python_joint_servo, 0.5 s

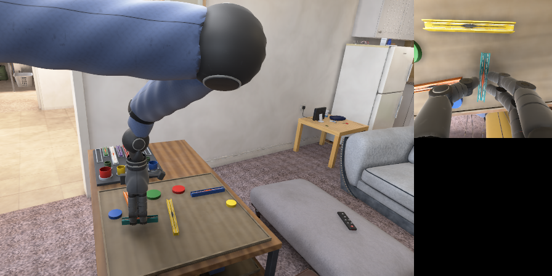R joints 91 65 -122 126 -64 -18 -76, 504 -389 57, 0 1 -100, -74 -67 -1, 14, tips 0 -19 176, 15 18 178, -15 17 179. Torso joints 795. Base. Camera -41 -923 616, 82 45 -35, 49 -87 5
arm.servo_j([1.584, 1.143, -2.127, 2.205, -1.110, -0.306, -1.320])
arm.gripper.move(0.014)
arm.move_thumb(0.000, -0.019, 0.176)
arm.move_index(0.015, 0.018, 0.178)
arm.move_middle(-0.015, 0.017, 0.179)
torso.move(0.795)
base.move(0.000, 0.000, 0.000)

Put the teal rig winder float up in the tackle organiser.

arm.servo_j([1.628, 0.951, -2.053, 2.127, -1.173, -0.183, -0.934])
arm.gripper.move(0.000)
arm.move_thumb(0.000, -0.011, 0.174)
arm.move_index(0.015, 0.013, 0.176)
arm.move_middle(-0.015, 0.010, 0.177)
torso.move(0.793)
